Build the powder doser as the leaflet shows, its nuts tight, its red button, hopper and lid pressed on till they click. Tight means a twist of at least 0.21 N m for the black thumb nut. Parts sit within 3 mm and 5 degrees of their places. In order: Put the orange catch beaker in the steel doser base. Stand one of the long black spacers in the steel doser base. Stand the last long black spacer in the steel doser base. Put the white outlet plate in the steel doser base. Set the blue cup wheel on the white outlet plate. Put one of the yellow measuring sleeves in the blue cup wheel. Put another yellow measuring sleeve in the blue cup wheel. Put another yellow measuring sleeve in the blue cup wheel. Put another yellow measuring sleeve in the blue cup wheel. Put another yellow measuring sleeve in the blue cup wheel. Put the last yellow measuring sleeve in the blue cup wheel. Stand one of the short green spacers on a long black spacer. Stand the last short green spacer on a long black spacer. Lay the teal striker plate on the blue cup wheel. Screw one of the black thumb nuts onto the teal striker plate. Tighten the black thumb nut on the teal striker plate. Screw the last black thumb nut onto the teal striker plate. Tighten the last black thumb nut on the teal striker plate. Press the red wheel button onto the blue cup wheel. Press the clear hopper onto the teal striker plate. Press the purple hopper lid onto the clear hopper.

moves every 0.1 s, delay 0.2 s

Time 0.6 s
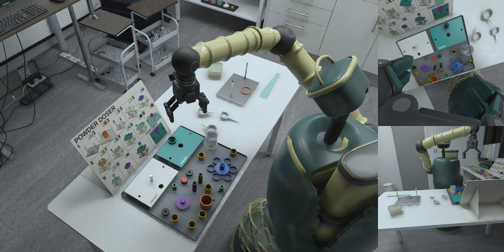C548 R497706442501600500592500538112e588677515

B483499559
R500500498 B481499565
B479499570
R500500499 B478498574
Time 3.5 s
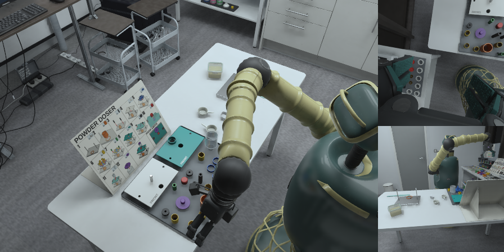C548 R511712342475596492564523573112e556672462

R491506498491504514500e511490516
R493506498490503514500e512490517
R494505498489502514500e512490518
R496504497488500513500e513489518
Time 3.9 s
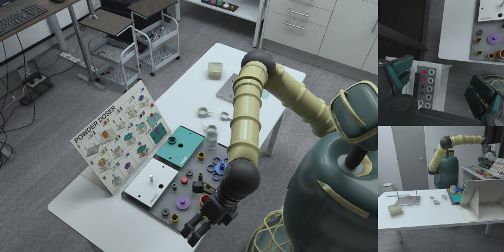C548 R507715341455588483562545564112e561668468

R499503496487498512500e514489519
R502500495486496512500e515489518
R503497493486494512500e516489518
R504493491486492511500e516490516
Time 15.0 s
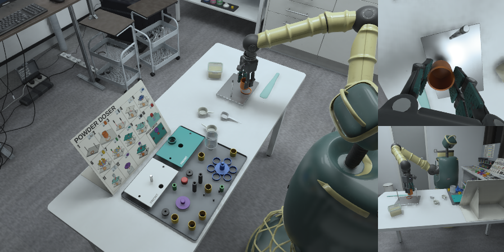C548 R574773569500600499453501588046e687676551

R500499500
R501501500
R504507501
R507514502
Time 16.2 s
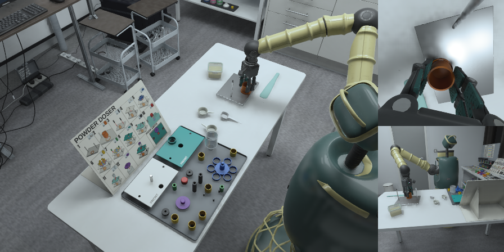C548 R577782570500600500454500589046e688679553

hold
hold
R499499500
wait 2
R499499500500500500513
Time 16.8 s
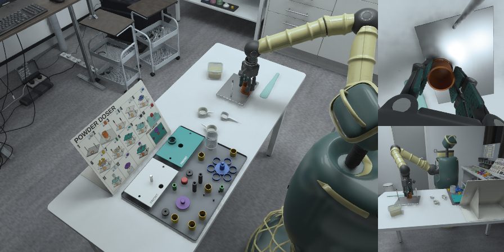C548 R577782570500600500454500589046e688679553

hold
hold
R500500499
R500498499
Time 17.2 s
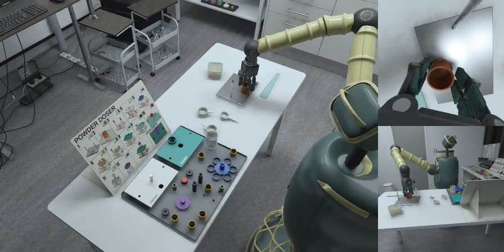C548 R577782570500600500454500589059e687679553

R500490499
R500480499
R498471496
R496466490e504489491
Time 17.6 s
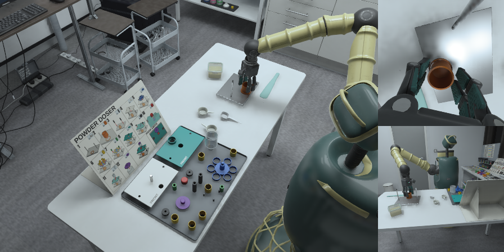C548 R577779570500600500454500589059e689677552

R491467480e499486491
R487470472500500500467e492482489
R485472468e489480487
R485474467e489482488
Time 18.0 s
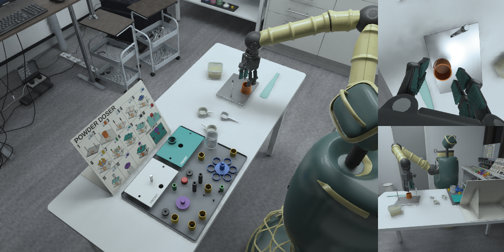C548 R574765564500600500454500589059e688671547

R488482472e489486491
R490491477e490490493
R487498472e485490493
R483501464e479487492
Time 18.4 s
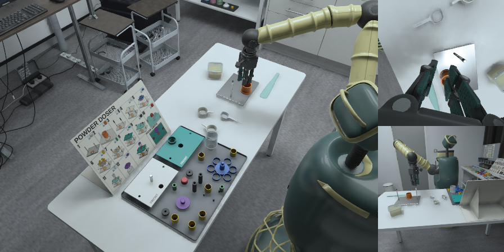C548 R568755551500600501454499589026e683664543

R479503456e473484490
R478503452e469482488
R477504450e467483487
R477504450e466484485
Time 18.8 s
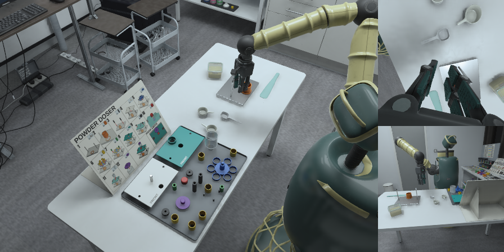C548 R560756534500600501454499589026e672656538

R477504450499500500500e465485484
R477504451e465486483
R477504451e464487481
R477504450e464488480
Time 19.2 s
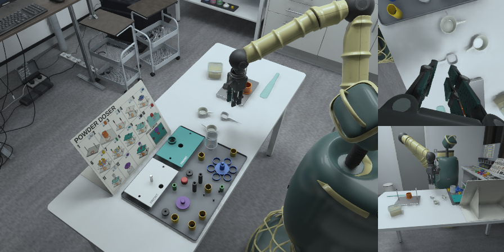C548 R550758512501600501454500589026e655649530

R477504450e463489479
R477504451e463490477
R477504451e463491476
R477504450e463493475
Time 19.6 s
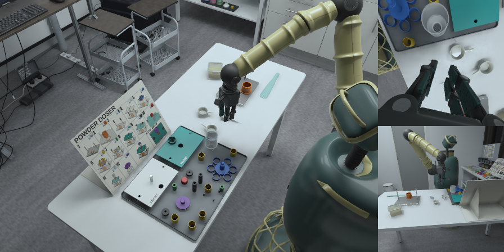C548 R540760490501600501454500589026e638643519

R476503451
R476503451
R477504451
R477506451e465500473
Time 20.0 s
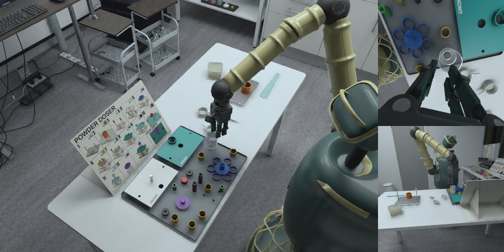C548 R529761468501600501454500589026e621640506

R478510452
R478514454
R478515455
R479515458
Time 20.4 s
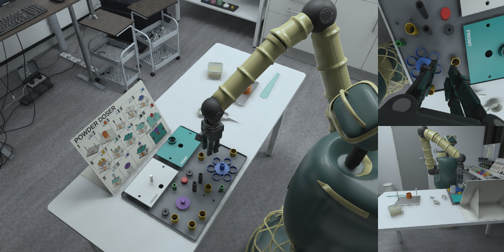C548 R519765447501600501454500589026e605640492

R484512468
R489507479e484506489
R495503489e492504498
Re498501501
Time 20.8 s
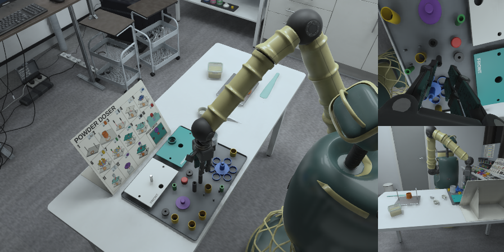C548 R512771431501600501454500589026e594643481

hold
hold
hold
hold
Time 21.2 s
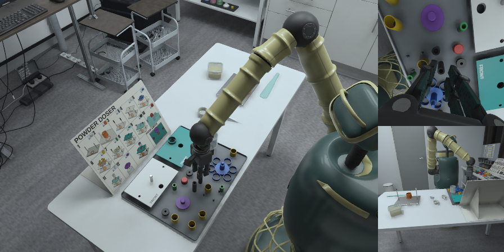C548 R511772429500600500454500589026e593643481

hold
R500500501
hold
R500500500
hold
R500501500
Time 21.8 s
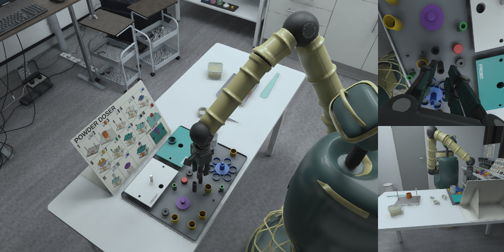C548 R511772429500600500454500589026e593643482

R500506500
R501511500
R500516500
R500517500
R500515500
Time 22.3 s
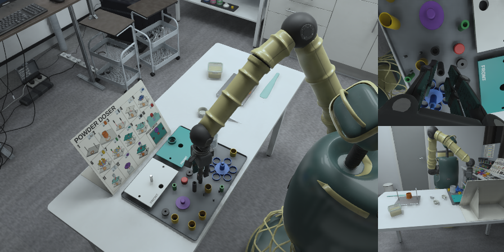C548 R511776429500600500454500589026e591644481

R501511500
hold
R500501499
R500500500499500500482
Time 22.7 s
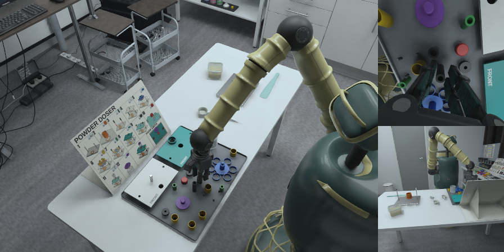C548 R511781429500600500454500589026e588646480

R500500500
hold
hold
R500498499
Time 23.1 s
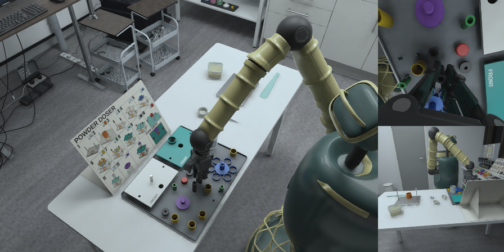C548 R511781429500600499454501589013e588646480

R500490500
R501481501500500500490
R502473506
R504469513
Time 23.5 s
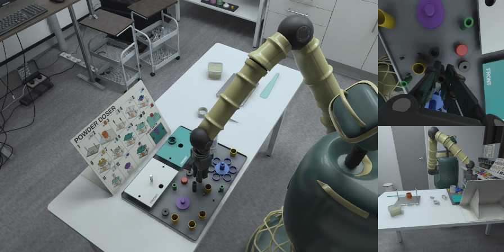C548 R511777429500600499454501589012e591644481

R507471523
R510476533e527495526
R513479542e530496531
R515479547e533497532
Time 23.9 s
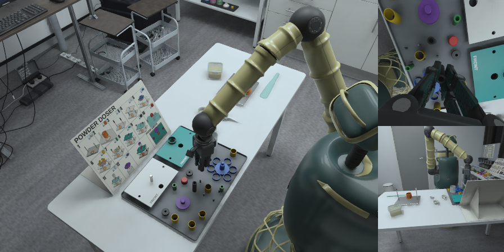C548 R514765439500600499454501589012e602641490

R515480548501500500500e534499531
R515483549e534501529
R515485550e533503529
R516487551e533504528
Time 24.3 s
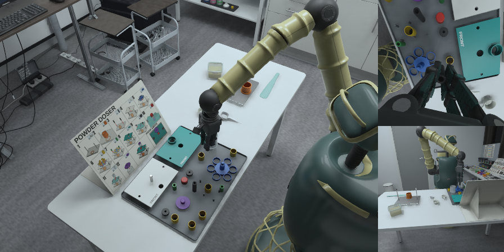C548 R521756460500600499454501589012e618640504

R516490551e532506527
R516492551e531508526
R516494552e530509525
R515495552e529510523
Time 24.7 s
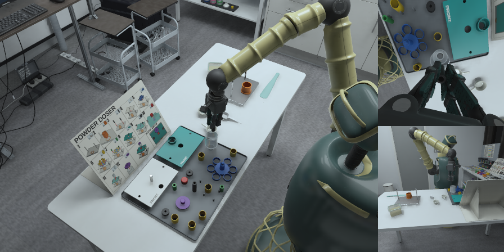C548 R528751483500600499454501589012e633643517

R515495552e528511522
R515494552e528511521
R516494552e528512520
R516495552e527513519
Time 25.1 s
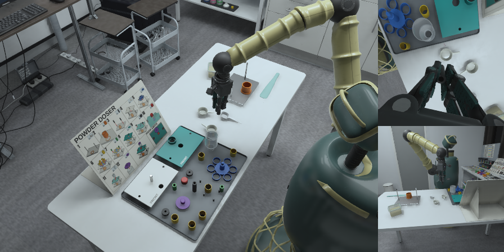C548 R535749506500600499454501589012e646648528

R516495553e525513517
R516494552e524513516
R515494552e522514515
R515494552e520514513
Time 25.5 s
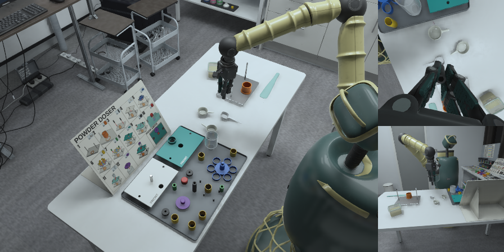C548 R543747529500600499454501589012e659655537

R515495551e519513512
R514495547e516512511
R511496537e511509508
R507497525e506506504
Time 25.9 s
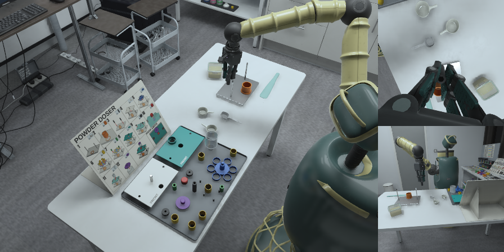C548 R550744552500600499454501589012e668661543

R503498512e502502501
hold
hold
hold
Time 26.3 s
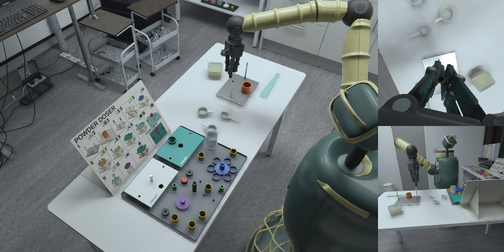C548 R552744558500600499454501589012e670663544

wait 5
R504504499
R509509500
R509510500
R506509500
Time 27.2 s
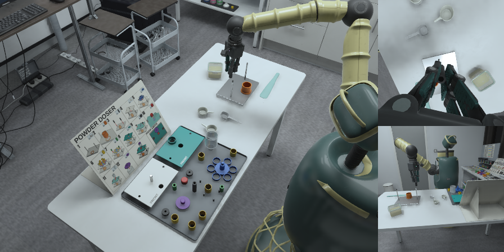C548 R553745558500600500454500589012e671664545

R502508499
R501507499
R500507500
R500507500
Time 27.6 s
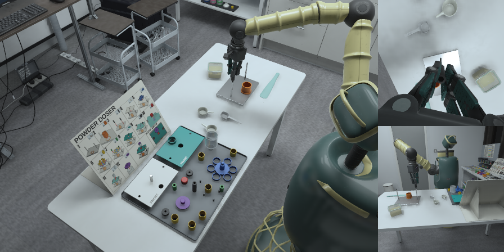C548 R555749558500600500454501589012e672665545

R499508500
R499507500
R500504499
hold
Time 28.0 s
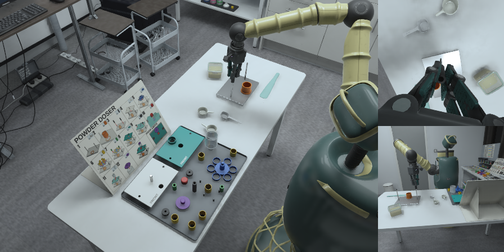C548 R555753559500600499454501589012e671665546

hold
hold
R499509500e498505504
R499519500e497508507
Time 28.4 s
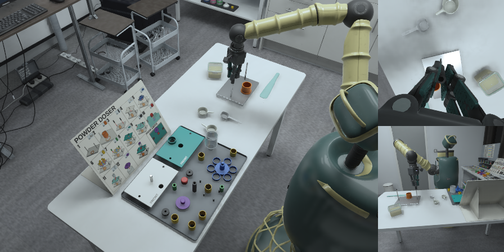C548 R555754559500600500454500589012e672666546

R499531500e495509508
R499538500e493510509
R499539500e491511509
R499535500e492509508
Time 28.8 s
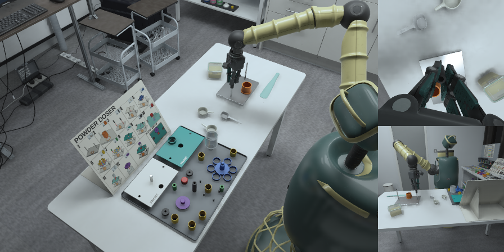C548 R556766559500600499454501589012e669669549

R500524499e493507506
R500513499
R499505499
hold
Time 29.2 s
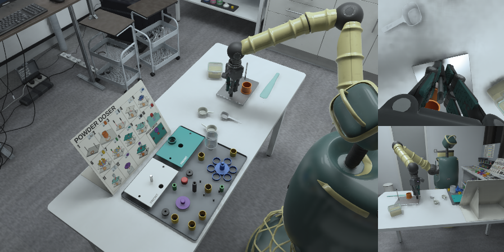C548 R556777559500600500454501589012e666672552

R499500500
hold
R500500499500500500515
hold
hold
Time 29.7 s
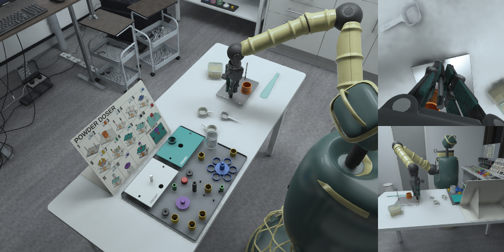C548 R556778559501600499454501589012e666672552

hold
R500497500
R500490500
R500480500
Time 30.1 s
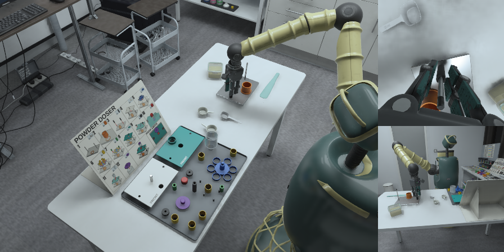C548 R555778559500600500454501589027e666672552

R500467499e509492493
R499458499e510490491
R499458498500501500500e508489491
R499466496e505490491
